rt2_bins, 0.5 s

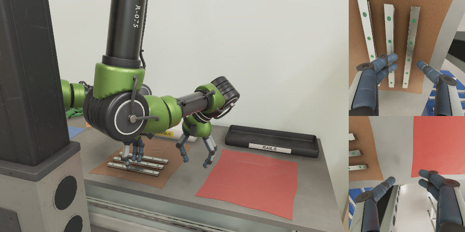R 299 -266 101, 0 0 -100, -2 -100 0, 49, tips 0 -34 146, 12 33 147, -12 32 147. L 322 -30 37, 1 0 -100, -100 1 -1, 39, tips 0 29 145, 12 -28 146, -12 -28 146. Base. Camera -478 -460 566, 88 30 -37, 32 -95 0

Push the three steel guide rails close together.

0 128 128 128 128 128 128 155 128 128 128 128 128 128 128 128 128 132 128 129 128 128 128 146 128 133 128 128 123 128 128 123 128 128 128 128
